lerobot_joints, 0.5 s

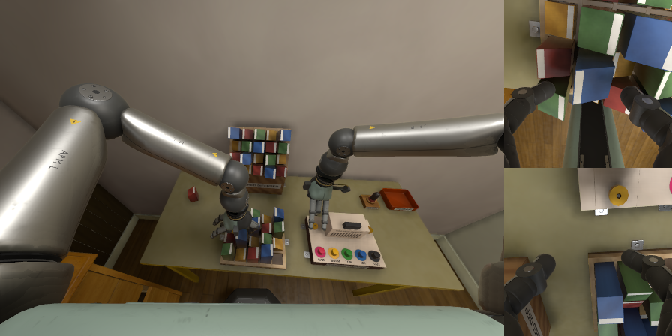R joints 105 43 -126 113 -62 1 -20, 471 -237 171, 0 1 -100, -100 6 0, 60, tips 0 -39 145, 23 103 129, 0 38 146, -23 102 129. L joints 99 13 -120 121 -61 -6 -77, 368 46 149, 0 0 -100, -2 -100 0, 59, tips 0 39 144, 23 -95 135, 0 -38 146, -23 -95 135. Torso joints 848. Base. Camera 134 -1 768, 66 0 -75, 1 -100 0
{"right_j1.pos": 105.2, "right_j2.pos": 42.7, "right_j3.pos": -125.8, "right_j4.pos": 113.0, "right_j5.pos": -62.3, "right_j6.pos": 0.8, "right_j7.pos": -19.8, "right_grip.pos": 47, "right_thumb_x.pos": 0.0, "right_thumb_y.pos": -39.4, "right_thumb_z.pos": 144.6, "right_index_x.pos": 23.0, "right_index_y.pos": 102.7, "right_index_z.pos": 129.1, "right_middle_x.pos": 0.0, "right_middle_y.pos": 37.9, "right_middle_z.pos": 146.1, "right_ring_x.pos": -23.0, "right_ring_y.pos": 102.3, "right_ring_z.pos": 129.0, "left_j1.pos": 99.3, "left_j2.pos": 13.2, "left_j3.pos": -120.3, "left_j4.pos": 121.0, "left_j5.pos": -61.0, "left_j6.pos": -6.4, "left_j7.pos": -77.5, "left_grip.pos": 47, "left_thumb_x.pos": 0.0, "left_thumb_y.pos": 39.3, "left_thumb_z.pos": 144.5, "left_index_x.pos": 23.0, "left_index_y.pos": -94.5, "left_index_z.pos": 134.8, "left_middle_x.pos": 0.0, "left_middle_y.pos": -37.7, "left_middle_z.pos": 146.1, "left_ring_x.pos": -23.0, "left_ring_y.pos": -94.7, "left_ring_z.pos": 134.8, "t1.pos": 848.1, "forward.pos": 0.0, "left.pos": 0.0, "turn_left.pos": 0.0}

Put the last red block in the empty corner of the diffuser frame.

{"right_j1.pos": 105.2, "right_j2.pos": 42.7, "right_j3.pos": -125.8, "right_j4.pos": 113.0, "right_j5.pos": -62.3, "right_j6.pos": 0.8, "right_j7.pos": -19.8, "right_grip.pos": 48, "right_thumb_x.pos": 0.0, "right_thumb_y.pos": -39.7, "right_thumb_z.pos": 144.7, "right_index_x.pos": 23.0, "right_index_y.pos": 102.7, "right_index_z.pos": 129.3, "right_middle_x.pos": 0.0, "right_middle_y.pos": 38.3, "right_middle_z.pos": 146.2, "right_ring_x.pos": -23.0, "right_ring_y.pos": 103.3, "right_ring_z.pos": 128.7, "left_j1.pos": 101.4, "left_j2.pos": 22.4, "left_j3.pos": -119.8, "left_j4.pos": 119.3, "left_j5.pos": -62.7, "left_j6.pos": -3.0, "left_j7.pos": -68.6, "left_grip.pos": 48, "left_thumb_x.pos": 0.0, "left_thumb_y.pos": 39.5, "left_thumb_z.pos": 144.5, "left_index_x.pos": 23.0, "left_index_y.pos": -103.7, "left_index_z.pos": 128.9, "left_middle_x.pos": 0.0, "left_middle_y.pos": -38.3, "left_middle_z.pos": 146.1, "left_ring_x.pos": -23.0, "left_ring_y.pos": -102.8, "left_ring_z.pos": 128.8, "t1.pos": 847.9, "forward.pos": -0.1, "left.pos": 0.0, "turn_left.pos": 0.0}
